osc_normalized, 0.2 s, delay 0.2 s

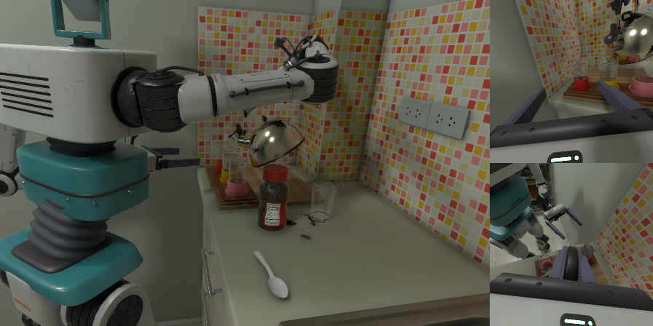R 497 -180 284, -21 68 -70, 96 29 0, 21. L 436 26 98, 92 -36 -13, -37 -93 -1, 128. Base. Camera -403 -654 437, 84 45 -32, 48 -87 5

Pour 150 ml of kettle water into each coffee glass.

[0.000, 0.000, 0.000, 0.007, 0.003, -0.002, 1.00, 0.000, 0.000, 0.000, 0.000, 0.000, 0.000, -1.00, 0.000, 0.000, 0.000]
